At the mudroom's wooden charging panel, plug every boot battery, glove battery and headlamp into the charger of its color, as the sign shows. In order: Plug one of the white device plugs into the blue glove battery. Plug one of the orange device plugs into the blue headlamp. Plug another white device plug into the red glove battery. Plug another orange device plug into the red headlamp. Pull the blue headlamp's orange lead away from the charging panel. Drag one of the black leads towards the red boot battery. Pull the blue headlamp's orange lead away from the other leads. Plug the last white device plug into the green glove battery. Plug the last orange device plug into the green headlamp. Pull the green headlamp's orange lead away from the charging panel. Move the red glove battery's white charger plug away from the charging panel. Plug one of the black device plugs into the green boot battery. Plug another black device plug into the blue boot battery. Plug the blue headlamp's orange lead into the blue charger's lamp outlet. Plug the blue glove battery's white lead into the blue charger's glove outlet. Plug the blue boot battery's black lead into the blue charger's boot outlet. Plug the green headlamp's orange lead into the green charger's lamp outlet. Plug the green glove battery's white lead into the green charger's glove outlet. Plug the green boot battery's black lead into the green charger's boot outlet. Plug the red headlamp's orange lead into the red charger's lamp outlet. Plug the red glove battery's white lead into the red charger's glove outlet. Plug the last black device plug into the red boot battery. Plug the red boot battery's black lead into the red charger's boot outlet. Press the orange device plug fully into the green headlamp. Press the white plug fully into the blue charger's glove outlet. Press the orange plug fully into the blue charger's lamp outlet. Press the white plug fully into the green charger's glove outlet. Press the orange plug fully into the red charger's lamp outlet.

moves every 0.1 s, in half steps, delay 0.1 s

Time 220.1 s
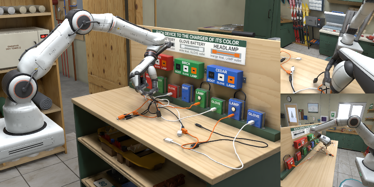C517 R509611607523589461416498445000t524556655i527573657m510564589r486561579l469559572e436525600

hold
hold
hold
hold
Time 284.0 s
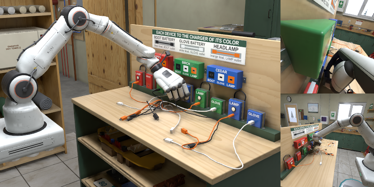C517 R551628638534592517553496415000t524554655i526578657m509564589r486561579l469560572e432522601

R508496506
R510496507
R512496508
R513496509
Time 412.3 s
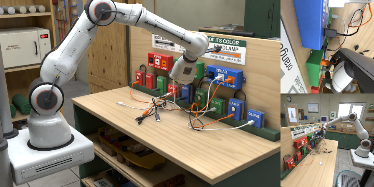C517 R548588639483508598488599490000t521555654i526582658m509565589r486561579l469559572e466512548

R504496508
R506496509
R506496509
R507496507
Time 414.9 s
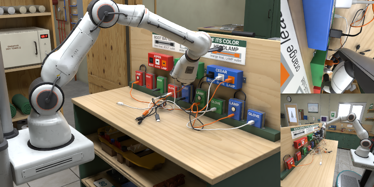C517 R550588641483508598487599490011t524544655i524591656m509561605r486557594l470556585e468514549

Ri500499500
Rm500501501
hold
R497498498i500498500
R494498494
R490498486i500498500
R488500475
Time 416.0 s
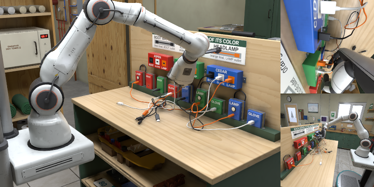C517 R545588632483508598487599490014t524542655i525592657m509562606r486557594l470556585e461508544

R450474456482506512500
R452470468476510518500
R453468473471510519500
R455470477469510518500
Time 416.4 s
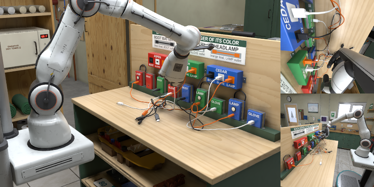C517 R535583623489520597477595478015t524541655i525592657m509562606r486557594l470556585e449502541

R454470479468512515500
R454476479468514515500
R451484479468514515500
R454496479468514515500
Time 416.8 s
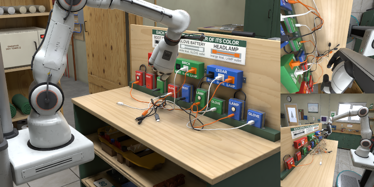C517 R526579617496541591463584460015t524541655i525592657m509562606r486557594l470556585e439498539

R457506481467514514500
R466518487467514514500
R474528492468514512500
R483536496468514512500
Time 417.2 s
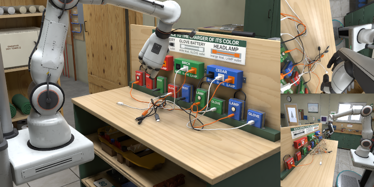C517 R518582613501561579451569447015t524541655i525592657m509562606r486557594l470556585e437497541

R489538498466514511500
R491540499466514508500
R493540500467514506500
R494542501466514504500
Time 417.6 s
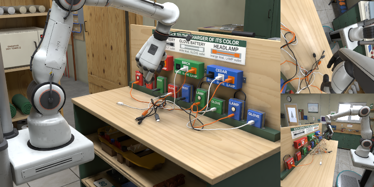C517 R515592612504579561440550438015t524541655i525592657m509562606r486557594l470556585e442500546

R496540502467514502500
R494540501466514501500
R494540498465514498500
R494540501466514496500
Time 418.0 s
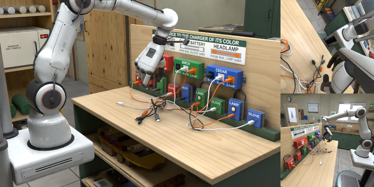C517 R515602611508592538433533434015t524541655i525592657m509562606r486557594l470556585e448504555

R494540501467514495500
R494540501467514492500
R494538498468512490500
R494538498467512488500
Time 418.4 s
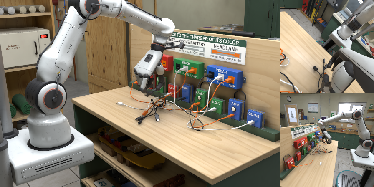C517 R514611610515598512427519435015t524541655i525592657m509562606r486557594l470556585e452509564

R494540498468512486500
R496538499468512486500
R496534499471510485500
R496522499482506490500
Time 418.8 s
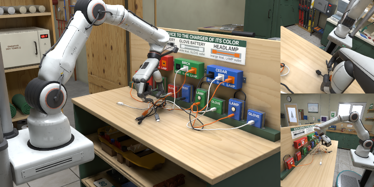C517 R514619608524596486423511438015t524541655i525592657m509562606r486557594l470556585e455516574

hold
hold
hold
hold
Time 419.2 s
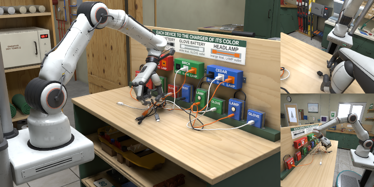C517 R514621608527594481422510438015t524541655i525592657m509562606r486557594l470556585e455517575

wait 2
R501498496
hold
R501498496
hold
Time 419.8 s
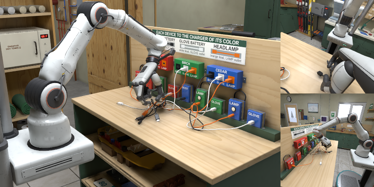C517 R514621608527594481422510438015t524541655i525592657m509562606r486557594l470556585e455517575

hold
hold
R504504493509510504500t500499500i500501500
R509508487519520511500
R514510483523524513500
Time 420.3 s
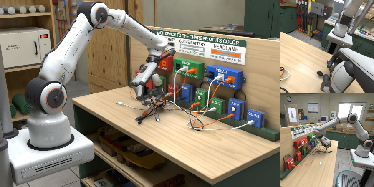C517 R514622607524596484419511443016t524540655i525593657m509562606r486557594l470556585e457517572

R514510483524522514500
R511510483524522514500
R510512482524522511500
R505526489514514507500
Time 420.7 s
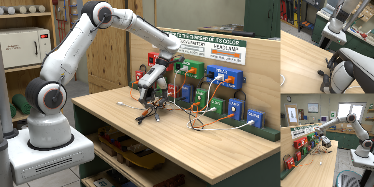C517 R517625605512599497409510460016t524540655i525593657m509562606r486557594l470556585e462516566

R501538496
R498528499
hold
hold
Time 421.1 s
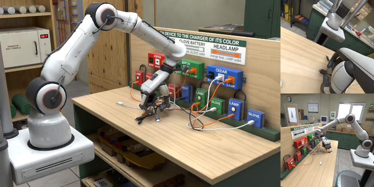C517 R517631605510599501407510464016t524540655i525593657m509562606r486557594l470556585e464518566

hold
hold
R499514497
R499528497
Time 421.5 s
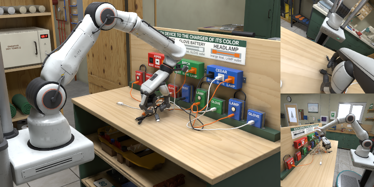C517 R517631604510599501407510464016t524540655i525593657m509562606r486557594l470556585e464518566

R498528496
R499514497
R498504499
hold
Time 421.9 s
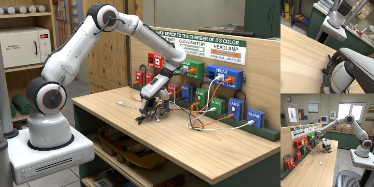C517 R517636604510599501407510464016t524540655i525593657m509562606r486557594l470556585e465520567

hold
Rt500504500i500497500
Rt500506500i500495500
Ri500495500
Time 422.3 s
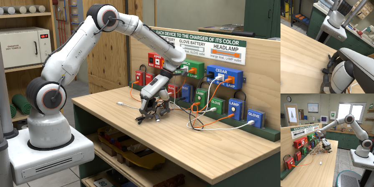C517 R517636604510599501407510464013t524542655i525592657m509562606r486557594l470556585e465519567

Ri500495500
Rt500501500i501495500
Rt500502500i501495500
Rt500503500i501495500
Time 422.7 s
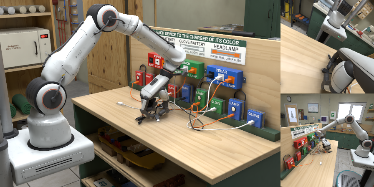C517 R517636604510599501407510464006t525546655i525585657m509562605r486557594l470556585e465519567

Rt500499500i500499500
Rt500501499i500497498m500500499r500501499l500500499
Rt501504498i501495497m500500496r500500496l500500496
Rt501507497i501493496m500499495r500500496l501500496
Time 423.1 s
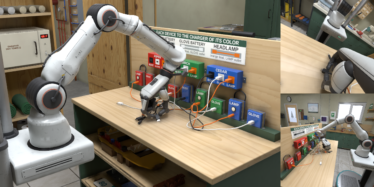C517 R517636604510599501407510464005t524546655i526583657m509562605r486557593l470556584e465519567

Rm500500495r500500496l501501496
Rt501508497i501493497m500500495r500500496l501501496
Ri501494498m500500496r500500496
Rm500500496r500501496l500501497
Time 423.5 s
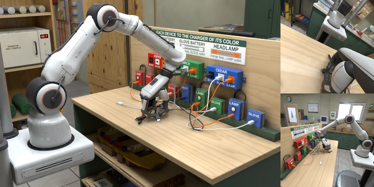C517 R517636604510599501407510464003t524547654i526582656m509562598r486557587l470557578e465519567

R499496497500498500500t501510496i501492496m500500496r500501496l500501497
R497480501496492499500t502517492i503485492m500501496r499501497l500501497
R495464504492484497500t503524488i504479488m500501497r499501498l500501498
R494456506489476498500t504524488m500501497r499502498l500501498
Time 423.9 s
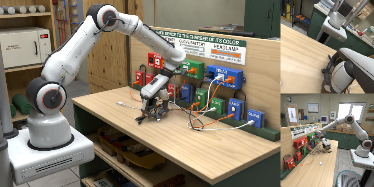C517 R517634604511599500409510460003t523547654i526581656m509562593r486558583l470558575e464519568

R494458506488468499500t504525488i503479489m500501497r500502498l500501498
R494468508488466497500t505524488i502479488m500501498r500502498
R493476510489466495500r500502498
R492480509491464496500
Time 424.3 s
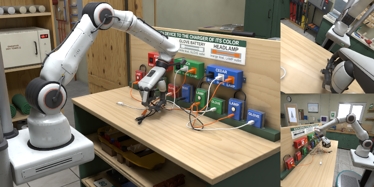C517 R516626606513599495421508439003t522548655i526581656m509564589r486560580l469559573e459517571

R493480507491464496500
R493480507491466496500
R492480509491466496500
R491482510492466494500
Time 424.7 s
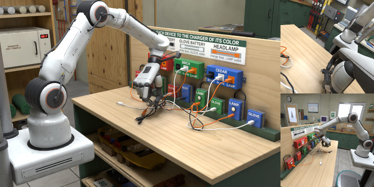C517 R515622608517598493440505420003t523548655i526581656m509564589r486561580l469559572e454515573

R491480510492464494500t506525487
R492480512492466494500
R492480512494466494500
R492480512494464494500
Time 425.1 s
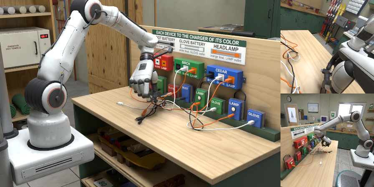C517 R514618611523597493464502407003t524548655i526581656m509564589r486561580l469559572e447512573

R492480512493464493500
R493480514494466491500
R497480515496466492500
R499480516497466491500
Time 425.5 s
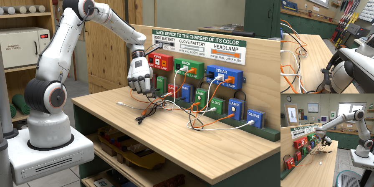C517 R513614615530595496490499400003t524548655i526581656m509564589r486561580l469559572e441508572

R499478516496466488500
R500478517496466488500
R504474519498466489500
R507472522498466489500
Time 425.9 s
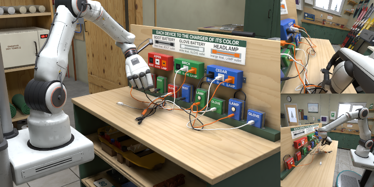C517 R513609619537593502516496401003t524548655i526581656m509564589r486561580l469559572e435505568

R512466522497466486500
R517462526500466486500
R523458530500466486500
R533452537500466486500
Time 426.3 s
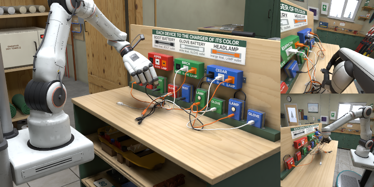C517 R517602626544589512541492409003t524548655i526581656m509564589r486561580l469559572e430502563

R543448541500470486500
R555456544505480489500
R559470545511492495500
R545484533512504501500t505525486i504479489
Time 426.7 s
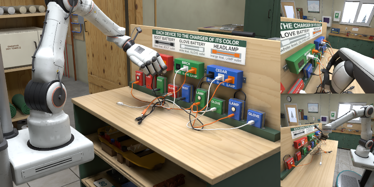C517 R527592636548585522556489418003t524548655i526581656m509564589r486561580l469559572e432502563

R523494516512510503500
R509498504511508502500
hold
Rt505524487i502481490m500501499
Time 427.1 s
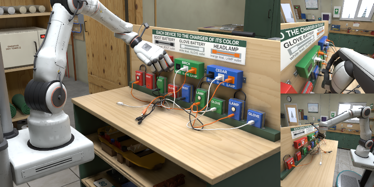C517 R532591640548584525552496415003t524548655i527581657m509564589r486561580l469559572e434503565

Rt505522488i502483491
hold
Ri499482490
hold
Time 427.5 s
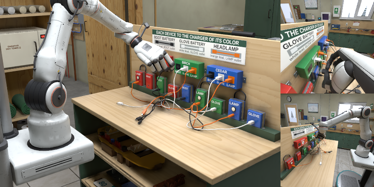C517 R532591640548584525552496415003t523548655i529581657m509565588r486561580l469559572e434503565

Rt506523487
Rt506525486i504481489
R502496501500502500500t505520489i503485492m500500499r499501498l500501499
R516492516503508499500t504516492i502489495m500501497r499501497l500501498
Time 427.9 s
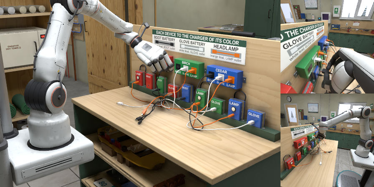C517 R532591640548584525552496415004t525548655i526581657m509565588r486561579l469559572e434504565

R529490529506512502500t503513493i501492497m500500499
R524494521504508501500t504514493i502491496r500501500l501500500
R510496507t503517491i502488494m500499502r500500501
Rt504519490i503485493l501499501
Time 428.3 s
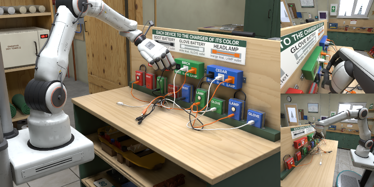C517 R537590645549584524547498412004t525548655i526582657m509565587r485562578l468560571e437507571

Rt504521488i503483491
Rt505524487i504481490
Rt504526485i504479488
Ri504480489
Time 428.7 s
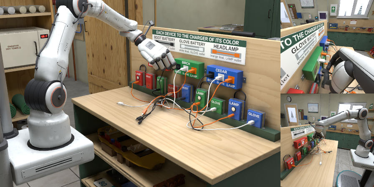C517 R537590645549583525547498412003t525548655i527581657m509564588r486561579l469560571e437507570

Rt505525485l501500501
R499498497i503479488
R504498501498490499500
R509498504495482497500
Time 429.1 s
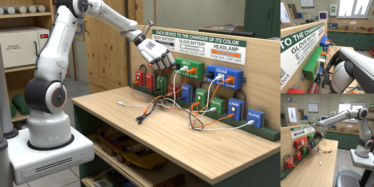C517 R537590645549583525548498412003t525548655i526581656m509564588r486561579l469560572e437507570

R512496503495478497500
R512498503495480497500i504480489
R511496502497488498500
R509498504
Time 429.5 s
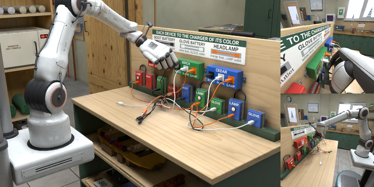C517 R540590647547584529560493420003t525548655i526581657m509564588r486561579l469560572e437506568

R508496503
R506498502502504501500
R503498502503508499500
R504498505503510499500
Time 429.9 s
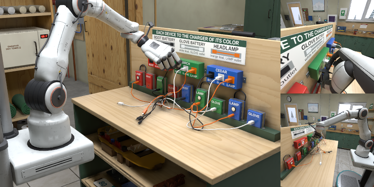C517 R541590648547584528559494420003t524548655i527581657m509564588r486561579l469560572e438507570

hold
hold
hold
hold
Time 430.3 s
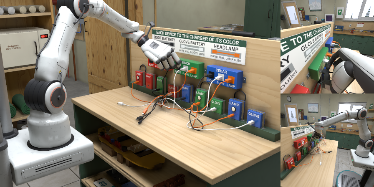C517 R541590648548583527556494417003t523549654i527582657m509564588r486561579l469560572e438507571

R505498503502502501500
R504498505502506501500
hold
hold
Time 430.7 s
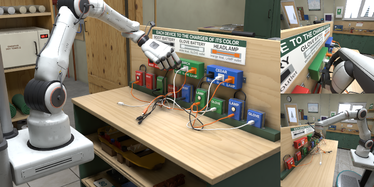C517 R541590648549583526554495416002t522549654i527582657m509564588r486561579l469560572e439508572

R505498503
Rt509524487i503478488
hold
R499498497498492499500
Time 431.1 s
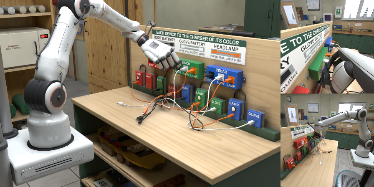C517 R541590649549583527554495416003t524549654i525582658m509564588r486561579l469560572e439508572

R495498489497484498500
R495498487498488499500
hold
R496498495499500502500
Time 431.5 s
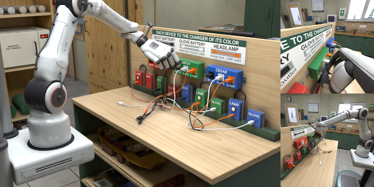C517 R541590647547583529560494420002t529549654i525582658m509564588r486561579l469560572e437506568

hold
Rt501524486
hold
hold
R502496497509494508500
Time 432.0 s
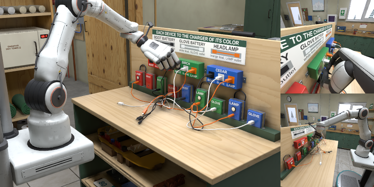C517 R540590647547584528560493420002t529549654i525582658m509564588r486561579l469560572e437506568

R504496498515492517500t500524487i505478487
R507494497513494513500
R504494501
R503494502500500500500
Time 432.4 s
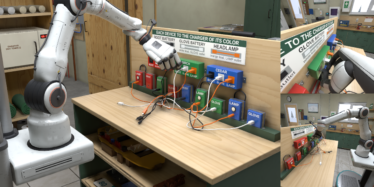C517 R541590648539585536563504423002t529549655i525582658m509564588r486561579l469560572e437504565

R502496501500502500500
R500496500
R499494502t499524486i505478486
hold
